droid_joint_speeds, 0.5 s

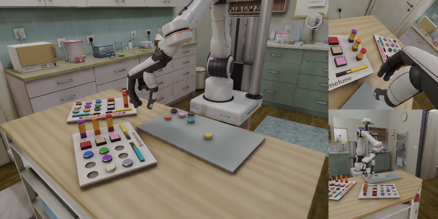R joints -9 9 107 -64 81 81, 585 -52 106, 1 -1 -100, 21 -98 1, 33, tips 21 39 176, 34 94 178, 8 94 178, -14 57 93, -30 55 84. Torso joints 423. Base. Camera 1120 524 421, -69 -60 -40, -65 76 -3

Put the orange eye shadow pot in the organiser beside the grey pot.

[-0.25, -0.25, 0.52, 0.01, -0.08, 0.39, 0.76, 0.000, 0.000, 0.000, 0.000, 0.000, 0.000, 0.000, 0.000, 0.000, 0.000, 0.000, 0.000, 0.000, 0.000, 0.000, 0.000, 0.000, 0.000, 0.000]
